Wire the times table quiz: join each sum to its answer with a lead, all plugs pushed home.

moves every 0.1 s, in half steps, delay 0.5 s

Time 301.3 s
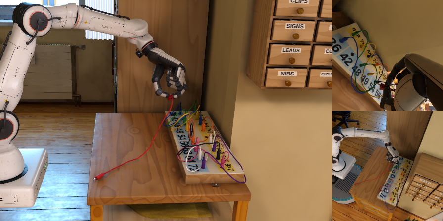C520 R510621611504584446600501509000t525554654i528579657m510564589r486561579l469559572e396547574

R559558464
R540582475497498497500
R521590485
R511586490
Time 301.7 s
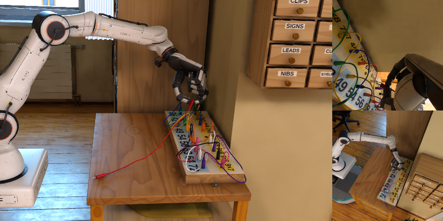C520 R530621599505576436600501509000t525554654i528579657m510564589r486561579l469559572e409554577

R503568497
R500544500
R498522499
R498508499
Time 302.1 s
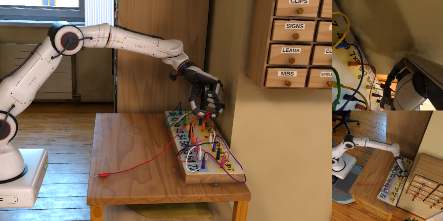C520 R544633591504574433600501508000t525554654i528579657m510564589r486561579l469559572e420562579

hold
hold
hold
hold
